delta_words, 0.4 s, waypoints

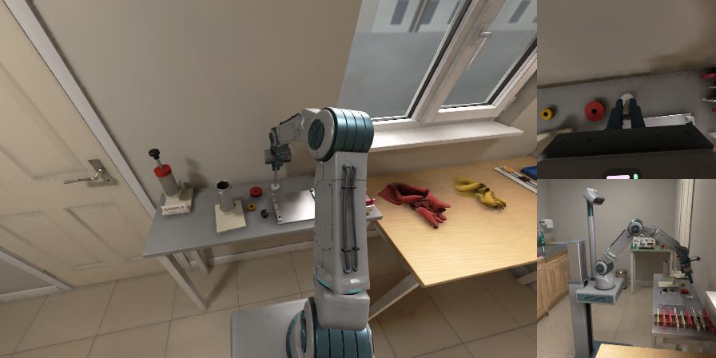R 35 553 700, -5 94 34, 99 0 15, 11. Base. Camera 685, 0 67 75, 100 0 0

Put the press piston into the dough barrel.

R left 6 up 32 near 6 ccw 2 close 11 B500500500
